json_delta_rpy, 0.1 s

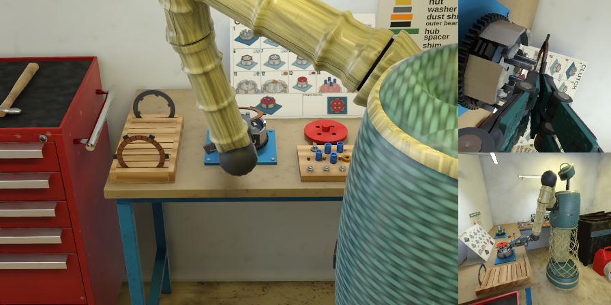R 564 -628 117, 30 -94 -17, 5 -16 99, 3. Base. Camera 103 688 895, 30 -80 -53, -94 -34 -3

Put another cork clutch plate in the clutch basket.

{"arm": {"position": {"x": 0.0, "y": -0.3, "z": -5.4}, "grip": 0.00}}
